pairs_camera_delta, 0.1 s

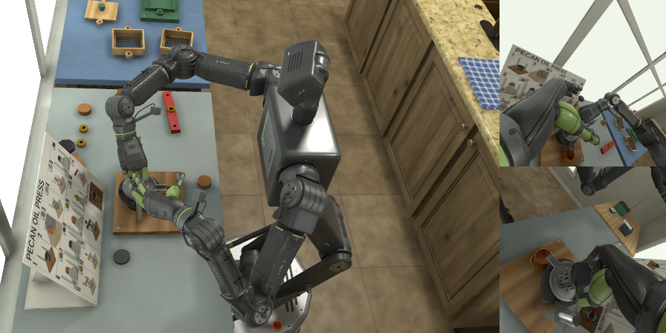R -339 27 1606, -15 63 76, 44 73 -52, 28, tips 16 19 107, 16 78 107, 6 45 62, -10 43 55, -22 42 50. L -232 27 1341, -16 -63 76, 98 -3 19, 96, tips 15 12 123, 21 -106 124, 4 -106 125, -13 -107 122, -28 -104 102. Base. Camera 1447, 15 -63 -77

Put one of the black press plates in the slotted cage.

R: position x=+0 y=-1 z=+0 grip=+2 thumb thumb_x=+0 thumb_y=-2 thumb_z=+0 index index_x=+0 index_y=+2 index_z=+2 middle middle_x=+0 middle_y=+0 middle_z=+0 ring ring_x=+0 ring_y=+0 ring_z=+0 little little_x=+0 little_y=+0 little_z=+0 | L: position x=+0 y=+0 z=+0 middle middle_x=+0 middle_y=+0 middle_z=+0 | base forward=+0 left=+0 turn_left=+0.0
